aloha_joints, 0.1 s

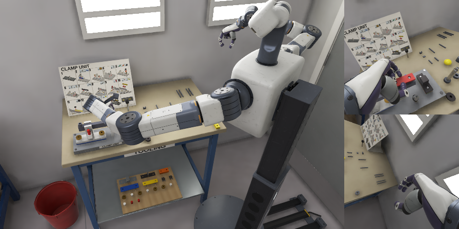R joints 74 93 -56 121 88 -70 20, 450 -401 386, 0 -1 -100, 99 17 0, 36, tips 15 21 124, 24 72 125, 6 72 125, -10 40 66, -22 39 59. L joints 67 49 -79 59 120 -53 -32, 646 302 150, -19 -33 -92, -85 53 -1, 10, tips 19 -29 106, 17 -64 109, 7 -44 64, -10 -42 57, -22 -41 52. Torso joints 834. Base. Camera -261 879 1015, 51 -58 -63, -74 -67 2
[1.177, 0.852, -1.375, 1.033, 2.096, -0.925, -0.557, 0.10, 0.019, -0.029, 0.106, 0.017, -0.064, 0.109, 0.007, -0.044, 0.064, -0.010, -0.042, 0.057, -0.022, -0.041, 0.052, 1.294, 1.631, -0.985, 2.112, 1.528, -1.216, 0.346, 0.37, 0.015, 0.021, 0.124, 0.024, 0.072, 0.125, 0.006, 0.072, 0.125, -0.010, 0.040, 0.066, -0.022, 0.039, 0.059, 0.834, 0.000, 0.000, 0.000]

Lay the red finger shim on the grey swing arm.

[1.172, 0.846, -1.372, 1.021, 2.098, -0.926, -0.567, 0.00, 0.019, -0.032, 0.105, 0.018, -0.059, 0.107, 0.007, -0.045, 0.064, -0.011, -0.042, 0.057, -0.021, -0.041, 0.052, 1.294, 1.631, -0.985, 2.112, 1.528, -1.216, 0.346, 0.37, 0.015, 0.021, 0.124, 0.024, 0.072, 0.125, 0.007, 0.072, 0.125, -0.010, 0.040, 0.066, -0.021, 0.039, 0.059, 0.834, 0.000, 0.000, 0.000]
